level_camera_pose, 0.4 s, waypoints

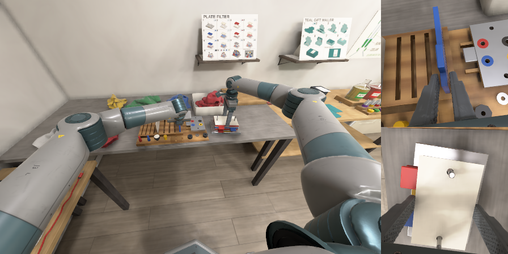R 244 538 694, 0 100 0, 2 0 100, 99. L -72 523 633, -7 82 57, 99 0 11, 18. Base. Head -18 41. Camera 614, 0 66 75, 100 0 0
R561635424500600500502500600099 L482631408493582557599500511018 B500500500 E500500

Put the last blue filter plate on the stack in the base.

R561635424501600500502500600114 L482629408493582557599500511000
